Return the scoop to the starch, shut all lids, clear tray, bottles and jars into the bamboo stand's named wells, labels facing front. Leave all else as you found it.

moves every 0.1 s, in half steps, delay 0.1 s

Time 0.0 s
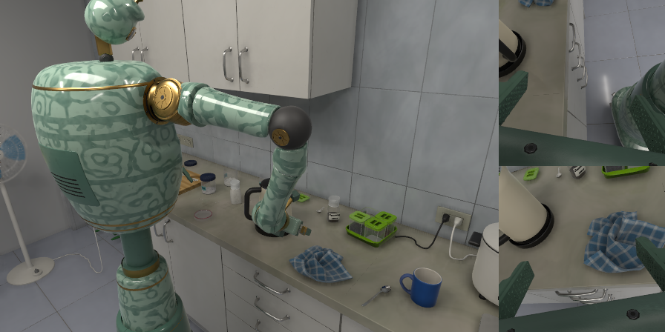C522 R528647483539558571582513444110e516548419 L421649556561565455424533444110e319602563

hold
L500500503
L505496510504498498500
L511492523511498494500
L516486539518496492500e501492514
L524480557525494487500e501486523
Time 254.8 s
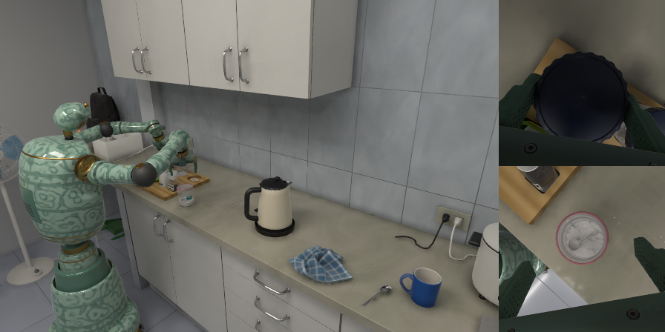C522 R411661630493592539598500519106e393625542 L363676749517590540592500462085e282627728

R491596519e505508507 L498536509
R491586522500500500495e511506515 L499524504
R491574522 L499516499
R493562523 L500514497
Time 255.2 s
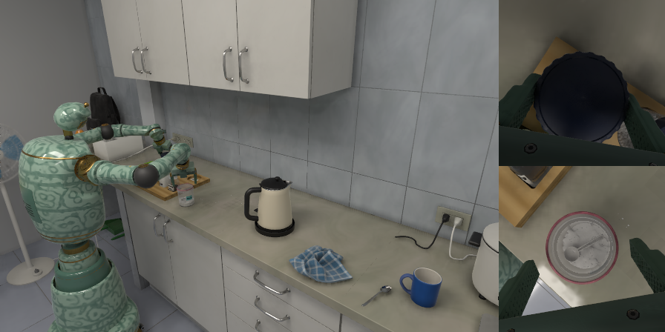C522 R410680635492592538598500519098e395626545 L363682750517590540592500461085e282631728

R495536514 L499508499
hold
R499498499
R499498499501500501460
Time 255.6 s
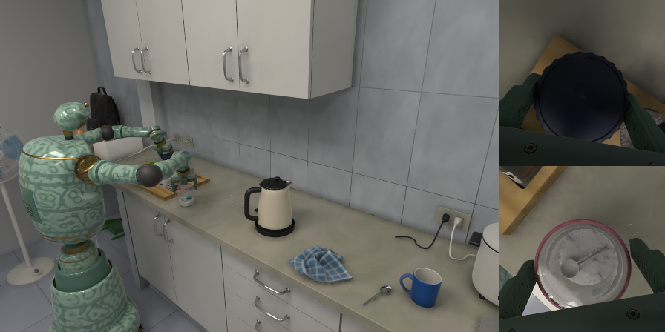C522 R409686637492592538598500519098e396626547 L363684750517590540592500461085e282631729

R500498500500500500460
R500498500500500500460
R497498500500500500490
R499496499500500500490
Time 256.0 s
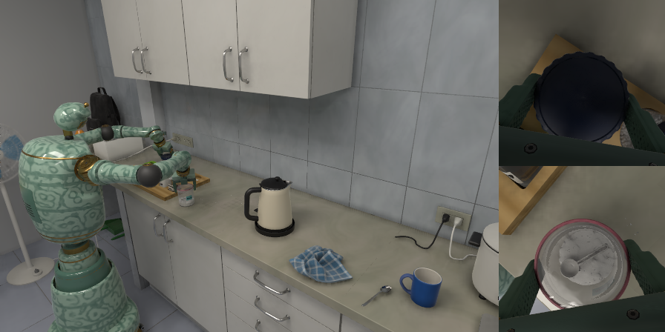C522 R409686637492592539598501519085e396626547 L363684750517590540592500461085e282631728

R499480499500500500490
R500460500
R500450500
R499454499
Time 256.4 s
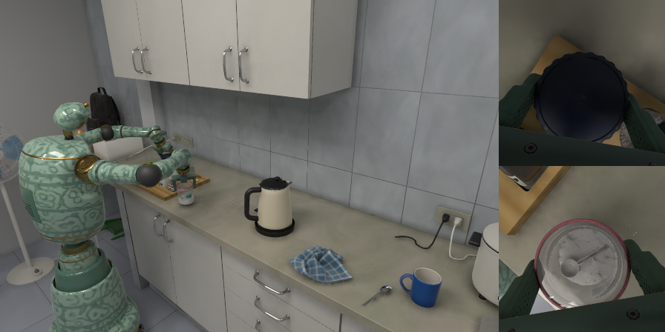C522 R409682637492592539598501519085e395626546 L363684750516590540592500461085e282631728

R497470500
hold
hold
hold
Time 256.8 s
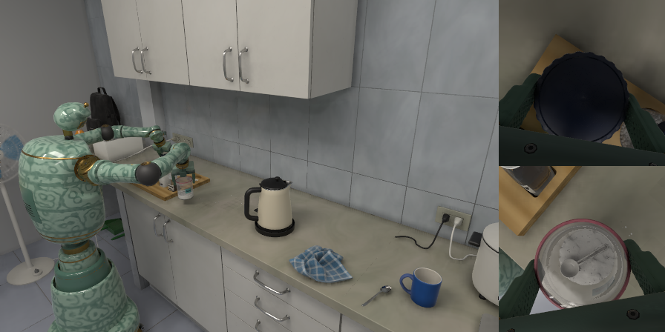C522 R409676637492592539598501519085e395625546 L363684750517590540592500461085e282631728

hold
hold
hold
hold
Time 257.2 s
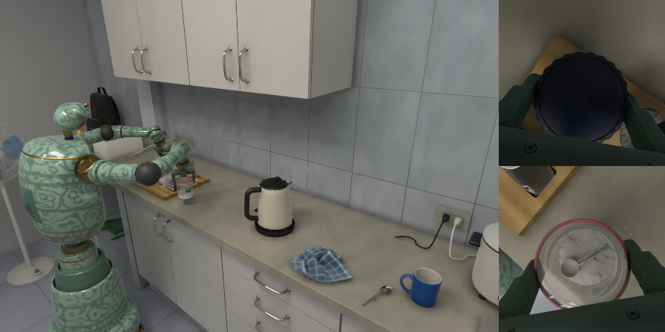C522 R409676637492592539598501519085e395625546 L363684750517590540592500461085e282631728

hold
hold
hold
hold
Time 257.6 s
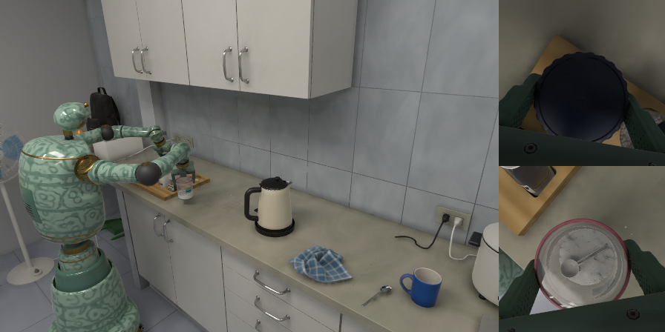C522 R409676637492592539598501519085e395625546 L363684750517590540592500461085e282631728

hold
hold
hold
hold
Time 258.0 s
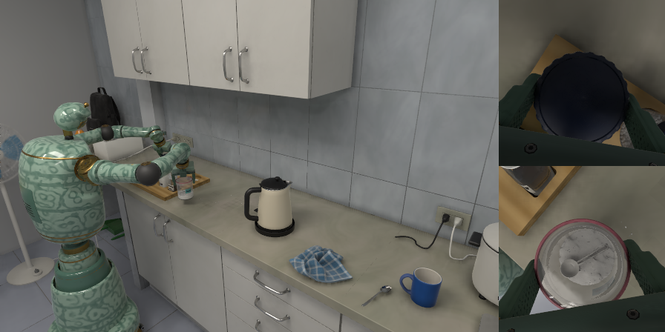C522 R409676637492592539598501519085e395625546 L363684750517590540592500461085e282631728

hold
hold
hold
hold
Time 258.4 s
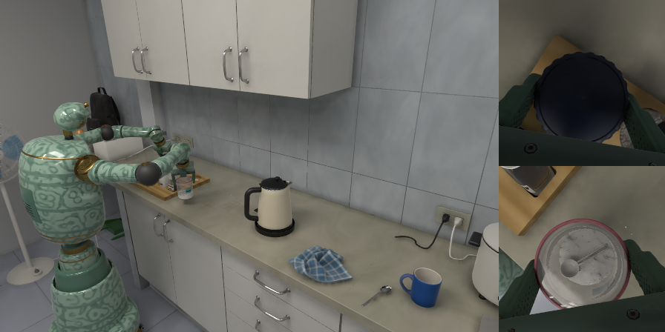C522 R409676637492592539598501519085e395625546 L363684750517590540592500461085e282631728

hold
hold
hold
hold
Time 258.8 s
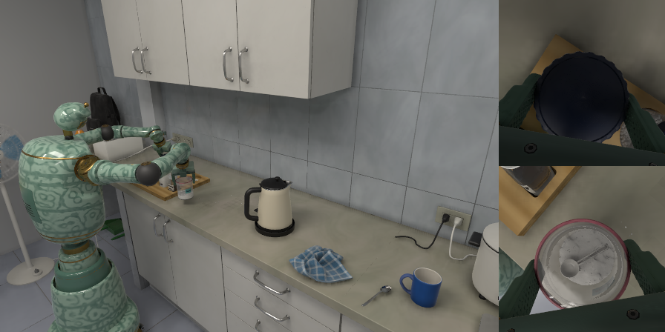C522 R409676637492592539598501519085e395625546 L363684750517590540592500461085e282631728

hold
hold
hold
hold
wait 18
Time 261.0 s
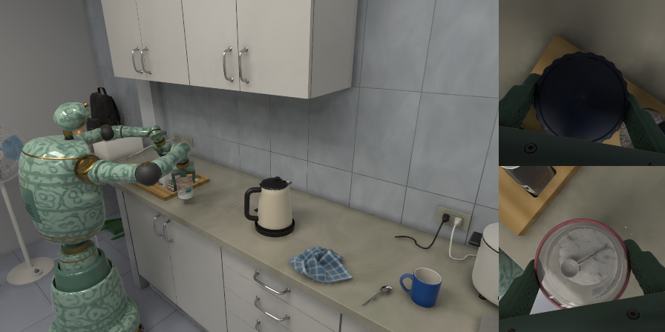C522 R409676637492592539598501519085e395625546 L363684750517590540592500461085e282631728

hold
hold
hold
hold
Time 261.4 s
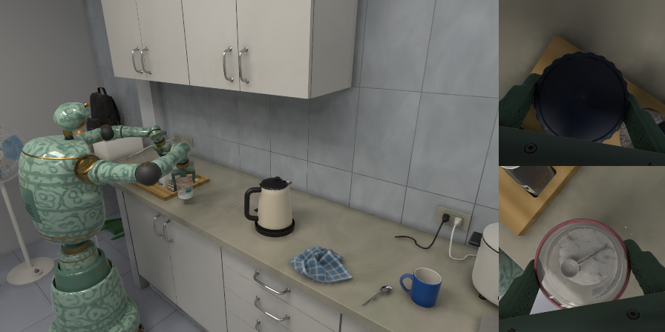C522 R409676637492592539598501519085e395625546 L363684750517590540592500461085e282631728

hold
hold
hold
hold
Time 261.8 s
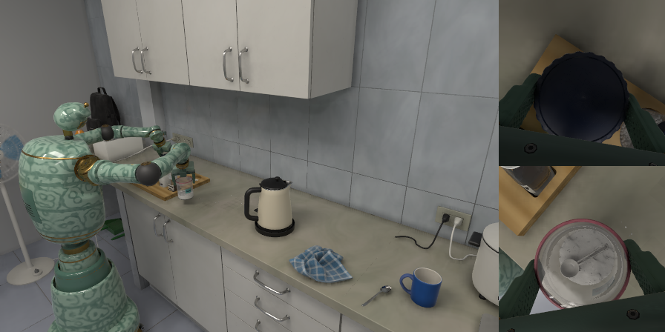C522 R409676637492592539598501519085e395625546 L363684750517590540592500461085e282631728

hold
hold
hold
hold
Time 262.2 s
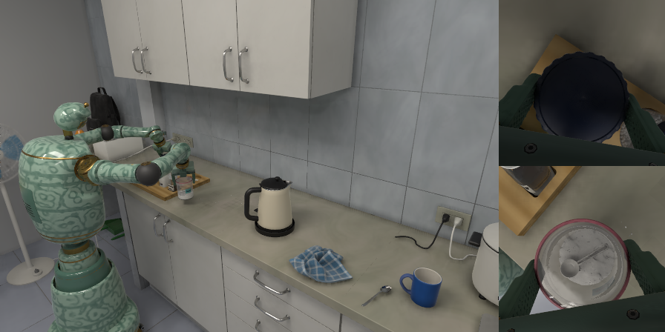C522 R409676637492592539598501519085e395625546 L363684750517590540592500461085e282631728

hold
hold
hold
hold
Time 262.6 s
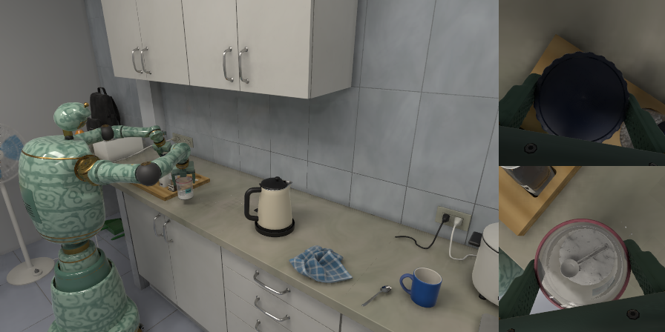C522 R409676637492592539598501519085e395625546 L363684750517590540592500461085e282631728

hold
hold
hold
hold
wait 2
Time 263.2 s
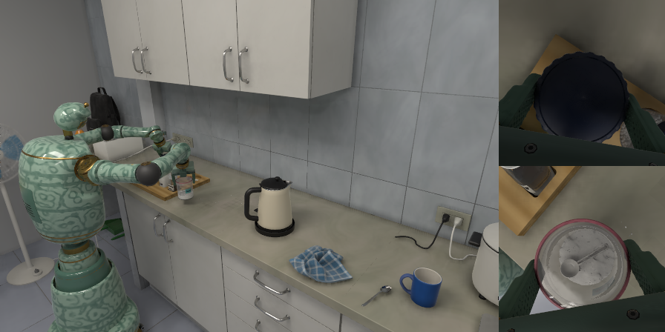C522 R409676637492592539598501519085e395625546 L363684750517590540592500461085e282631728

hold
hold
hold
hold
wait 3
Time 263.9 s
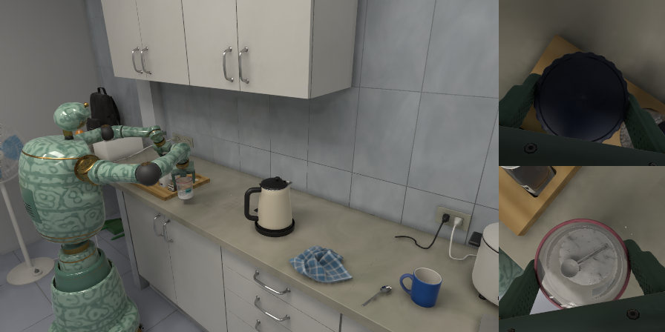C522 R409676637492592539598501519085e395625546 L363684750517590540592500461085e282631728

hold
hold
hold
hold
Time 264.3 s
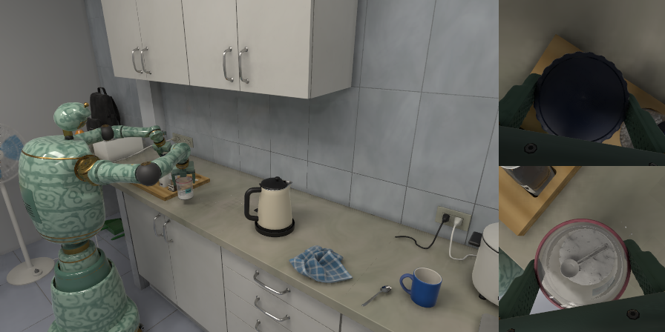C522 R409676637492592539598501519085e395625546 L363684750517590540592500461085e282631728

hold
hold
hold
hold
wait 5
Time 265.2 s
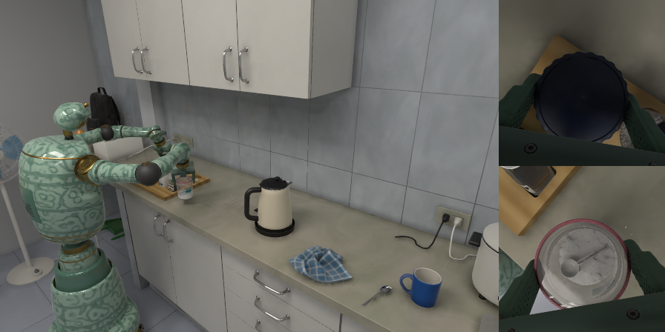C522 R409676637492592539598501519085e395625546 L363684750517590540592500461085e282631728

hold
hold
hold
hold
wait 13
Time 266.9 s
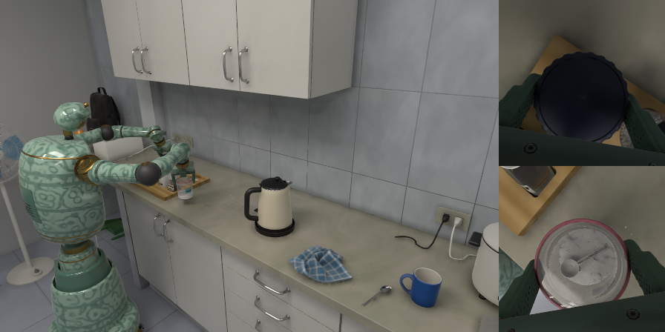C522 R409676637492592539598501519085e395625546 L363684750517590540592500461085e282631728

hold
hold
hold
hold
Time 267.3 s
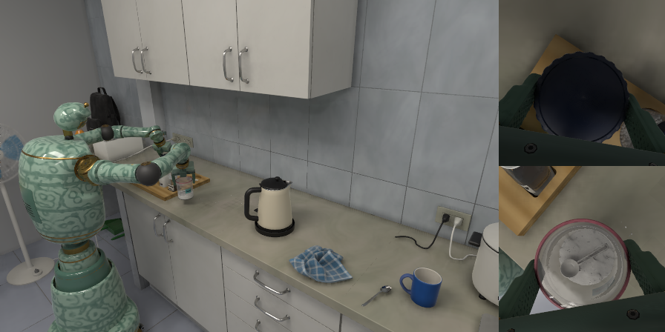C522 R409676637492592539598501519085e395625546 L363684750517590540592500461085e282631728

R516494527501516499500 L500506500
R533490556501530499500 L500514500499500499513
R542490570500536500500 L500512500
R542490570500538500500e518468570 L497504500500500500500
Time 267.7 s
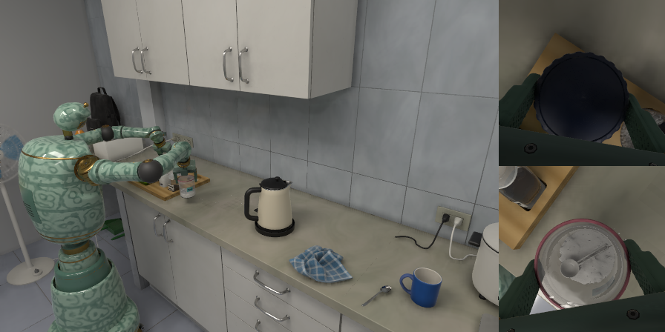C522 R412676643496592539600501509085e397622551 L363686750517590540592500461098e282632728

R539490567501538499500
R538488566501538499500
R532490566500538497500
R526490567500538497500 L500500500
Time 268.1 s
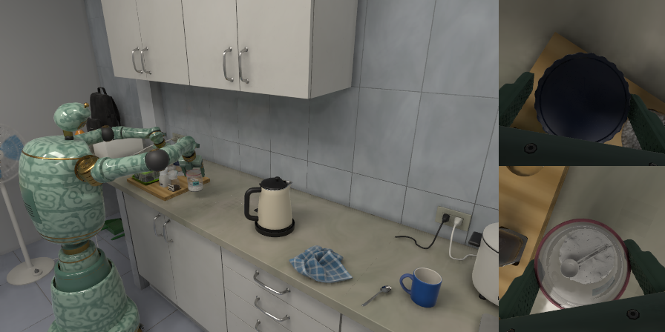C522 R422674659507592538598501478085e401616570 L363686750517590540592500461098e282633729

R518492567501538499500
R511492566501536499500 L498492496
R501494565501536499500 L490458481
R494494564501538499500 L482424466
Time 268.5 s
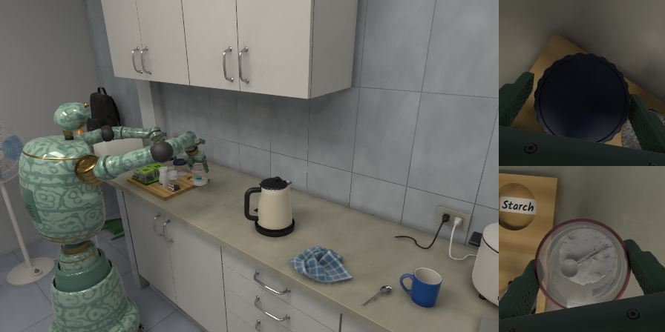C522 R425673671517592535590501456085e401613582 L363686750517590540592500461098e282632729

R484496563501538499500 L469406459
R477498562501536499500 L455410463
R469498561501536499500 L436424472
R464498562501536499500 L418434478
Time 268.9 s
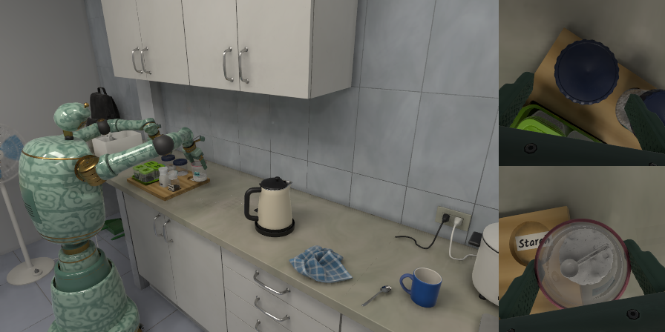C522 R422672687527592529572501431085e398611602 L356667742517590540592500461098e273619732

R458498562500536500500 L410442481
R458500562499536499500 L413446484
R458500562499536499500e451496585 L443466489
R461500556501534499500e451500582
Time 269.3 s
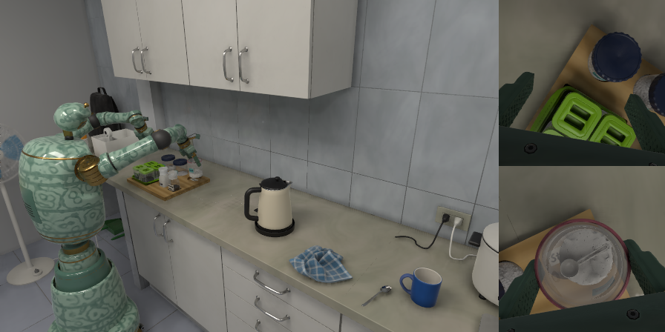C522 R414673700534592520551500414085e389610621 L338655738518590540592499461098e259612736

R475500534501522499500
hold
R500496500 L500496497
hold
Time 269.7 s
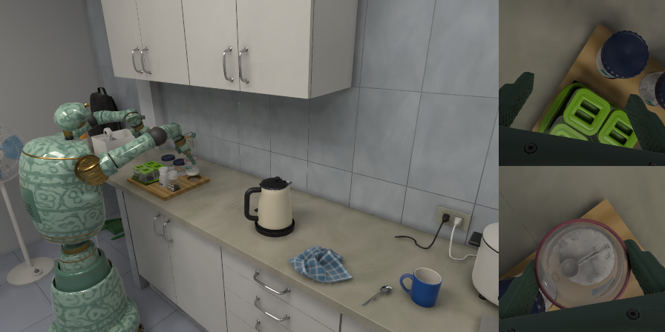C522 R410673706537592515539500408085e385611627 L338655738517590539592500461098e259612736

hold
hold
hold
L499498499
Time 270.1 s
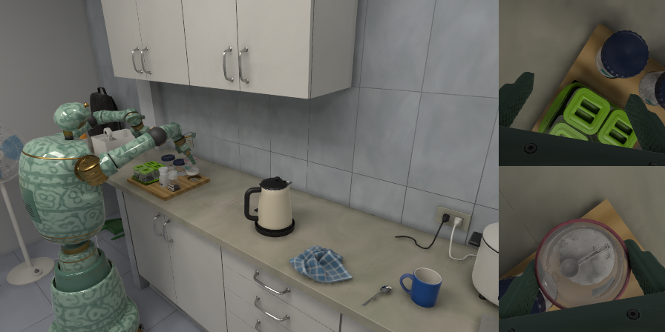C522 R410673707537592516539500408085e385611627 L337655738517590539592500461098e259612736

R501498499
R501498499
hold
hold
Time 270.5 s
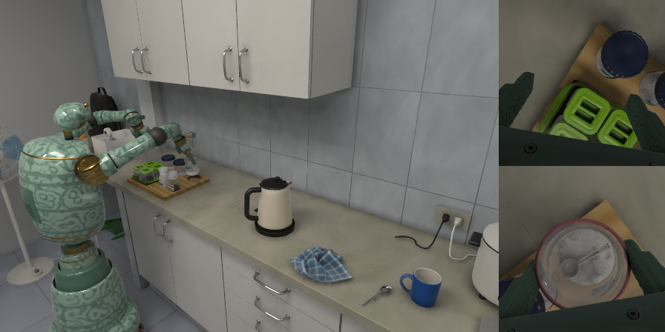C522 R410673706537592516539500408085e385611627 L337655738517590539592500461098e259612736

hold
hold
hold
hold
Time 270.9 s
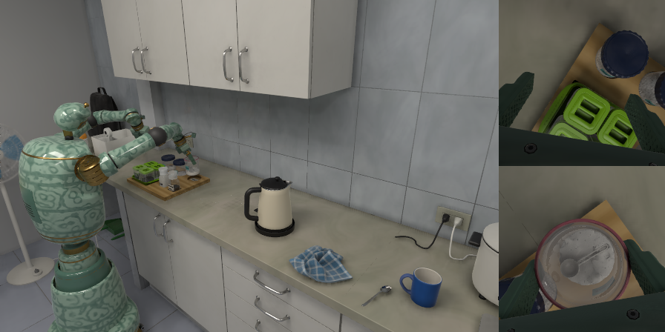C522 R410673706537592516539500408085e385611627 L337655738517590539592500461098e259612736

hold
hold
hold
hold
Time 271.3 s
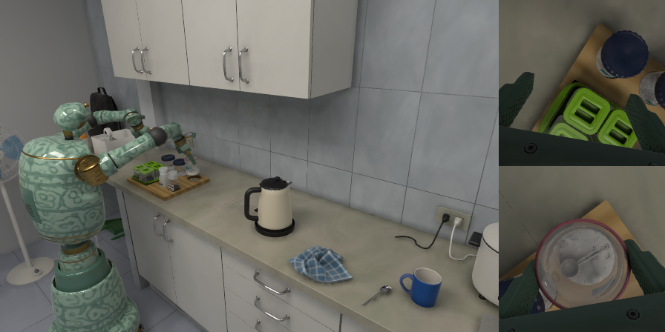C522 R410673706537592516539500408085e385611627 L337655738517590539592500461098e259612736

hold
hold
hold
hold
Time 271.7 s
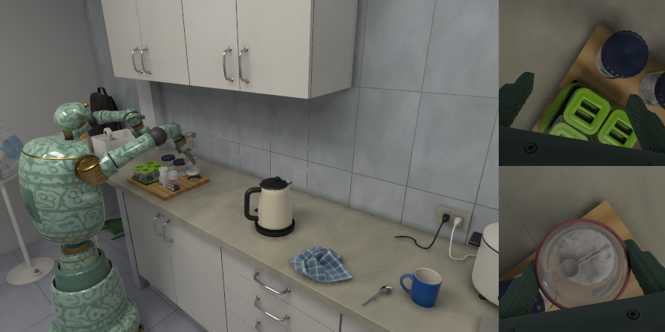C522 R410673706537592516539500408085e385611627 L337655738517590539592500461098e259612736

hold
hold
hold
hold
